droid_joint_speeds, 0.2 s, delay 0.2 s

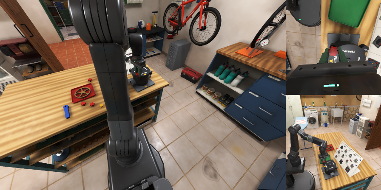R joints 19 24 83 0 73 50, 476 -212 162, 0 0 -100, 94 35 0, 30. Torso joints 386. Base. Camera -96 -29 586, 63 -24 -74, -36 -93 0

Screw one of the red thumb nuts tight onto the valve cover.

[0.00, 0.00, 0.00, 0.00, -0.01, 2.18, 0.82, 0.000, 0.000, 0.000, 0.00]
